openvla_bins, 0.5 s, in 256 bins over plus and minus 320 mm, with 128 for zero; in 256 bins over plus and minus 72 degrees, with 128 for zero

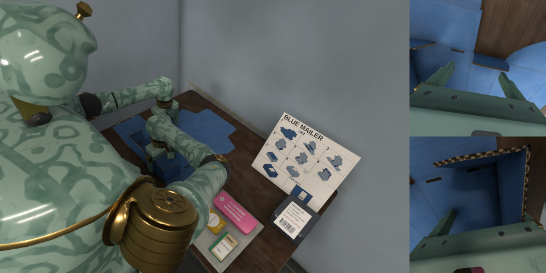R -172 105 1006, -6 69 72, -71 47 -52, 104. L -173 -44 1109, -5 74 67, 72 -44 54, 100. Base. Camera 1532, 8 -70 -71

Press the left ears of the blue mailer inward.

128 128 128 128 128 128 241 120 121 134 131 126 130 232 128 128 128
